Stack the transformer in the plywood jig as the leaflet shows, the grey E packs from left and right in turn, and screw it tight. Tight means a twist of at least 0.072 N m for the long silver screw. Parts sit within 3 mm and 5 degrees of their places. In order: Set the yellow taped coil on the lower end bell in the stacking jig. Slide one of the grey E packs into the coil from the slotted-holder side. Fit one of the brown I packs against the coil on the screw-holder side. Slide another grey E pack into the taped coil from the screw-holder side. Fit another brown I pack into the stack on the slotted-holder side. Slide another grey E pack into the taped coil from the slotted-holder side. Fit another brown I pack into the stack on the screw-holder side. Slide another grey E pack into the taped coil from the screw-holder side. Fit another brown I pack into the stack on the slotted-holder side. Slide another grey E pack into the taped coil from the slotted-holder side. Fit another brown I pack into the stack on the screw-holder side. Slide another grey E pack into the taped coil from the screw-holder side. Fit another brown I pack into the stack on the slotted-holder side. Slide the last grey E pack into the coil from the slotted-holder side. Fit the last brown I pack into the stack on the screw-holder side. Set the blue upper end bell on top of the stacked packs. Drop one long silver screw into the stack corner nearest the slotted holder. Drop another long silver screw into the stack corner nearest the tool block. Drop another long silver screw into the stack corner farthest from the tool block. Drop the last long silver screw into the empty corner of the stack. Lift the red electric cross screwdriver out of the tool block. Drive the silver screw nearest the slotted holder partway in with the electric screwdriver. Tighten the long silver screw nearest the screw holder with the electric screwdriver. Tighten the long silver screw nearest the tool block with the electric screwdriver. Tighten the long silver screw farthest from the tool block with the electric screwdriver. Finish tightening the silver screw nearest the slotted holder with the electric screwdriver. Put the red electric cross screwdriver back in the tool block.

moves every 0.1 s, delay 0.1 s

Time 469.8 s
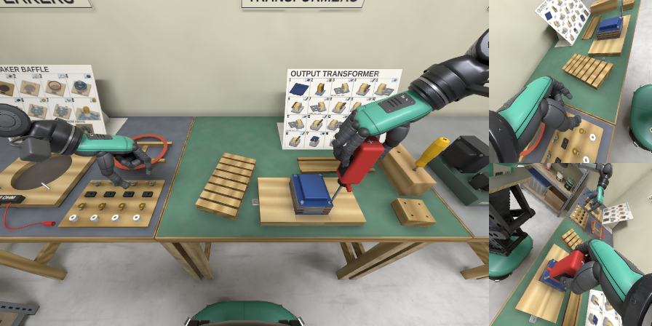C547 R560566317501600499400501501036t516522624i521573626m504573625r488566622l472567609e626538253 L436586322512598488429500429026t515482625i515425626m506457574r490460566l478461560e385570241 E500542

hold
Rt502531490m501488497
hold
hold
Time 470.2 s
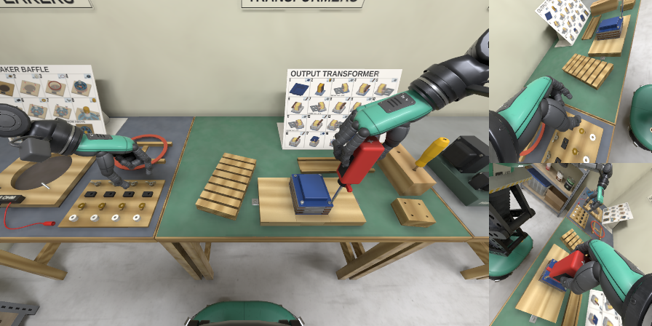C547 R560566317501600499400501501036t516522624i521573626m504573625r488566622l472567609e626538253 L436586322512598488429500429026t515482625i515425626m506457574r490460566l478461560e385570241 E500542

R500504500
hold
hold
hold
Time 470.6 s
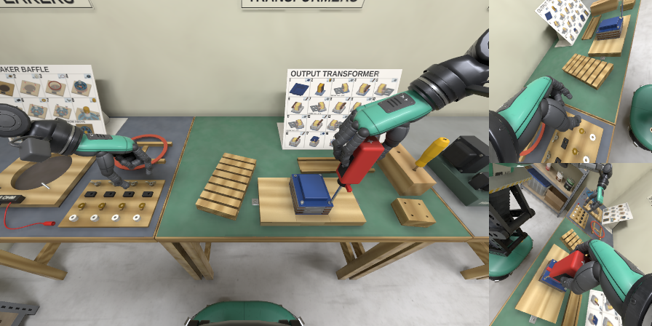C547 R560566317501600499400501501036t516522624i521573626m504573625r488566622l472567609e626538253 L436586322512598488429500429026t515482625i515425626m506457574r490460566l478461560e385570241 E500542

hold
hold
R500503500
hold
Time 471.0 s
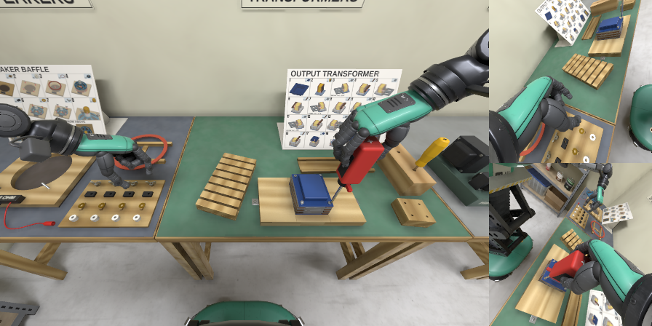C547 R560566317501600499400501501036t516522624i521573626m505573625r488566622l472567609e626538253 L436586322512598488429500429026t515482625i515425626m506457574r490460566l478461560e385570241 E500542

R500504500
hold
hold
hold
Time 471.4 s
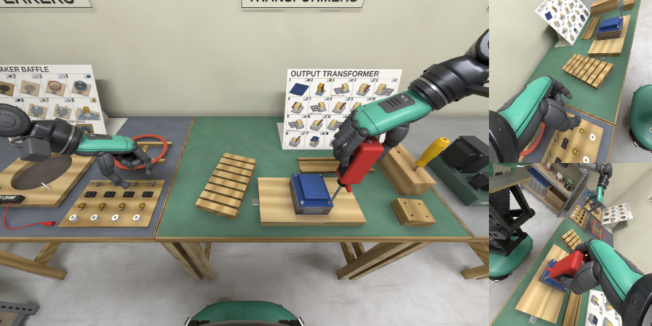C547 R560566317501600499400501501036t516522624i521573626m505573625r488566622l472567609e626538253 L436586322512598488429500429026t515482625i515425626m506457574r490460566l478461560e385570241 E500542

hold
Rt501531489
hold
hold
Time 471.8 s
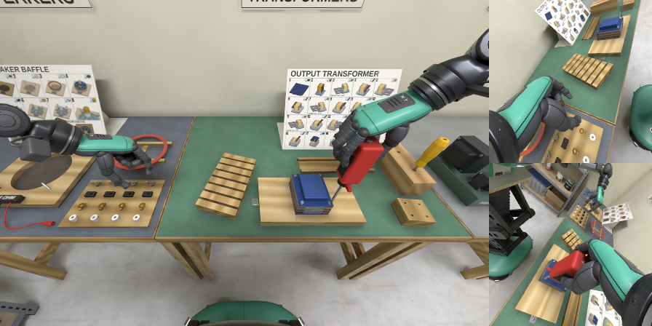C547 R560566317501600499400501501036t515522624i521573625m505573625r488566622l472567609e626538253 L436586322512598488429500429026t515482625i515425626m506457574r490460566l478461560e385570241 E500542

R501503500
hold
hold
R500504500
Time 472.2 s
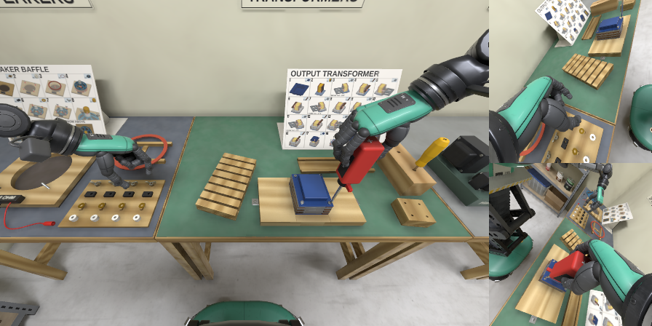C547 R560566317500600499400500501036t514522624i521573625m505573625r488566622l472567609e626538253 L436586322512598488429500429026t515482625i515425626m506457574r490460566l478461560e385570241 E500542

hold
hold
Rt504532490
hold
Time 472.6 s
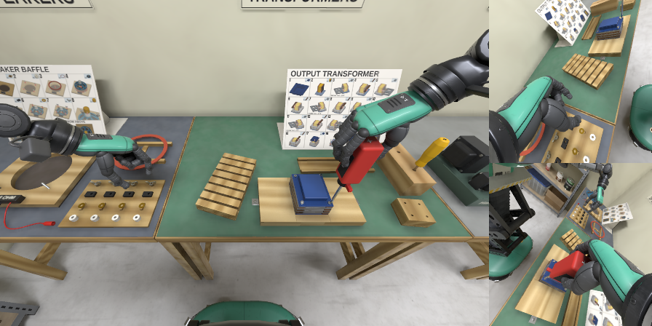C547 R560566317500600499400500501036t514522624i521573625m505573625r488566622l472567609e626538253 L436586322512598488429500429026t515482625i515425626m506457574r490460566l478461560e385570241 E500542

hold
hold
hold
hold
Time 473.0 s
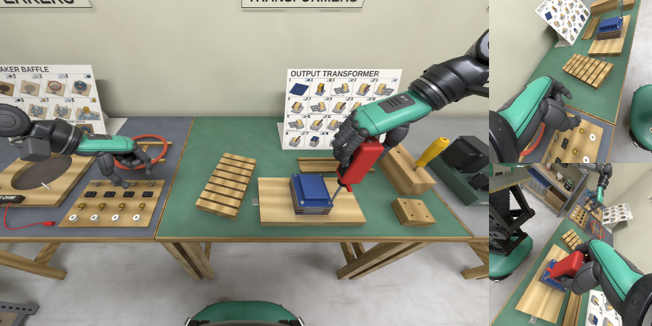C547 R560566317501600499400501501036t515522624i521573625m505573625r488566622l472567609e626538253 L436586322512598488429500429026t515482625i515425626m506457574r490460566l478461560e385570241 E500542

hold
hold
hold
hold
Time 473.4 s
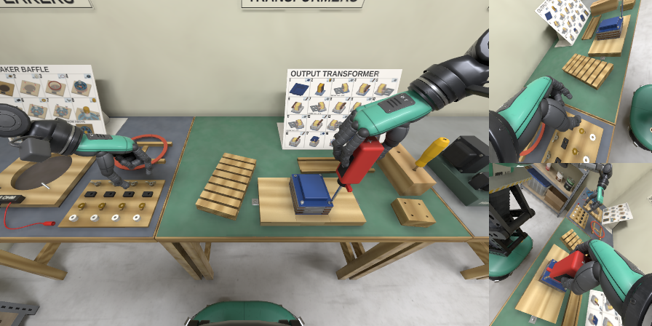C547 R560566317501600499400501501036t515522624i521573625m505573625r488566622l472567609e626538253 L436586322512598488429500429026t515482625i515425626m506457574r490460566l478461560e385570241 E500542

hold
hold
hold
R501505500
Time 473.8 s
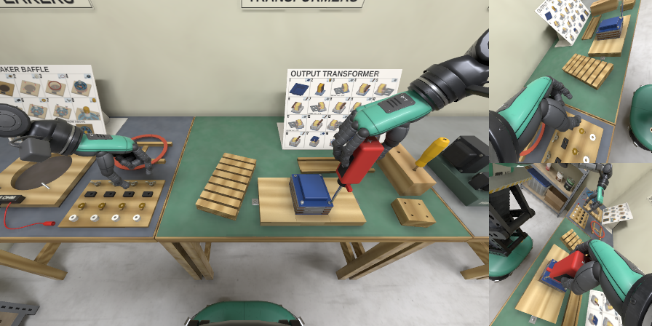C547 R560566317501600499400501501036t515522624i521573625m505573625r488566622l472567609e626538253 L436586322512598488429500429026t515482625i515425626m506457574r490460566l478461560e385570241 E500542

hold
hold
hold
hold
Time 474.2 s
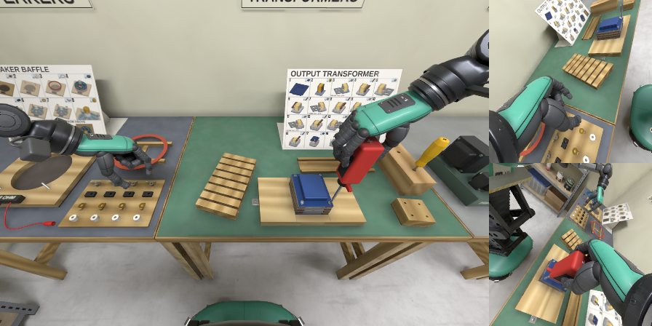C547 R560566317500600499400500501036t515522624i521573625m505573625r488566622l472567609e626538253 L436586322512598488429500429026t515482625i515425626m506457574r490460566l478461560e385570241 E500542

R500504501
hold
R501504501t505532490m500487496
R501504501
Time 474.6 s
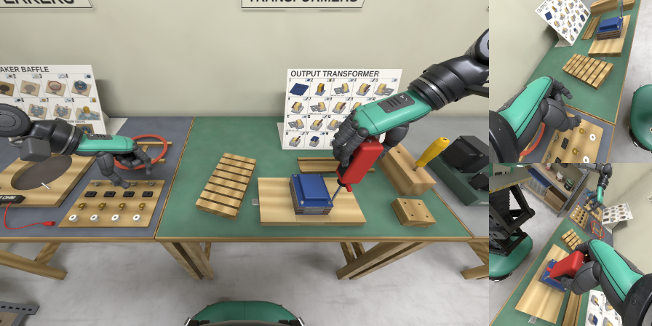C547 R560566317501600499400501501036t515522624i521573625m504573625r488566622l472567609e626538253 L436586322512598488429500429026t515482625i515425626m506457574r490460566l478461560e385570241 E500542

hold
R499504500
R499503499
hold
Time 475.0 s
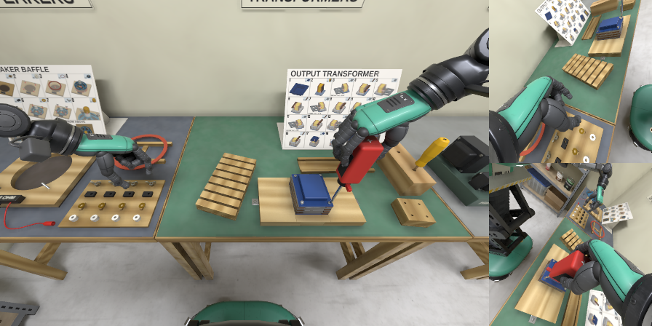C547 R559566317501600499400501501036t516522624i521573625m504573625r488566622l472567609e626538253 L436586322512598488429500429026t515482625i515425626m506457574r490460566l478461560e385570241 E500542

R500504499
R501504499
R502503499
Rt502532490
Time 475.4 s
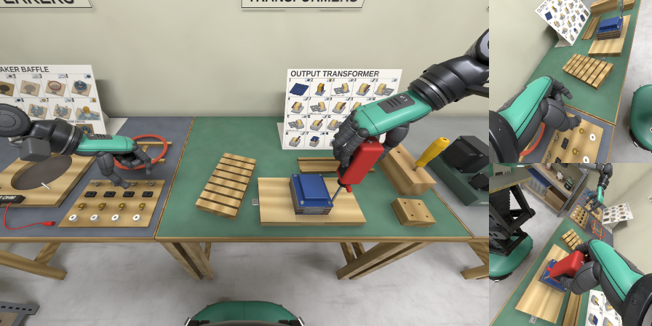C547 R560566317501600499400501501036t517522624i521573625m504573625r488566622l472567609e626538253 L436586322512598488429500429026t515482625i515425626m506457574r490460566l478461560e385570241 E500542

R501504501
R501504502
hold
hold
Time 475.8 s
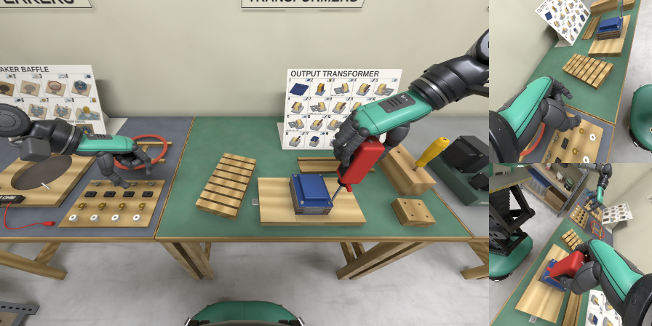C547 R560566317500600499400500501036t516522624i521572625m504573625r488566622l472567609e626538253 L436586322512598488429500429026t515482625i515425626m506457574r490460566l478461560e385570241 E500542

R500504500
hold
hold
R500503499
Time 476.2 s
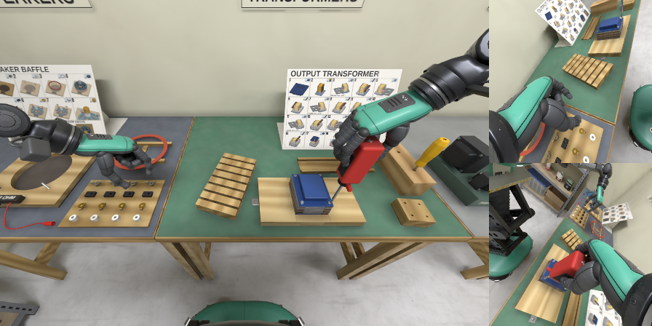C547 R560566317501600499400501501036t516522624i521572625m504573625r488566622l472567609e626538253 L436586322512598488429500429026t515482625i515425626m506457574r490460566l478461560e385570241 E500542

hold
hold
hold
hold
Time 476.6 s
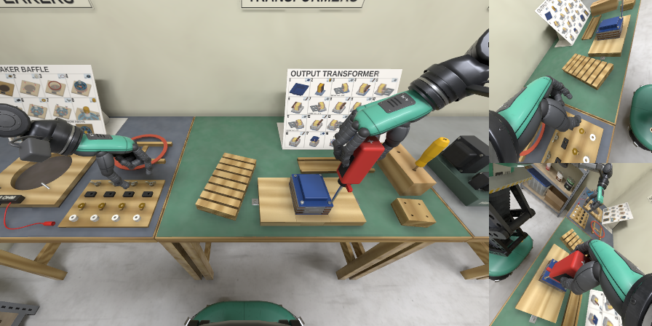C547 R560566317501600499400501501036t516522624i521572625m504573625r488566622l472567609e626538253 L436586322512598488429500429026t515482625i515425626m506457574r490460566l478461560e385570241 E500542

R500504500
R500504501t501532490i500480495
hold
hold
